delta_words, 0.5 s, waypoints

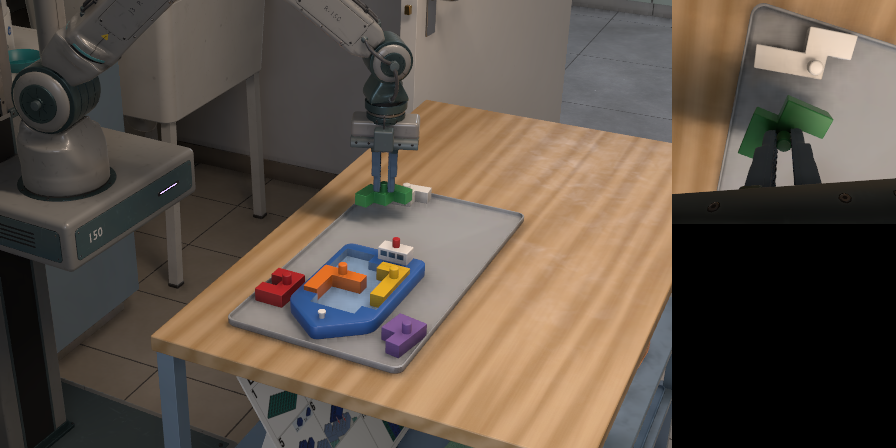R 83 815 1707, 0 100 0, 99 0 -12, 13. Base. Camera 885, 0 46 89, 100 0 0

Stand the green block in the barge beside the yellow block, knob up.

R left 10 up 45 near 67 cw 24 close 12 B500500500
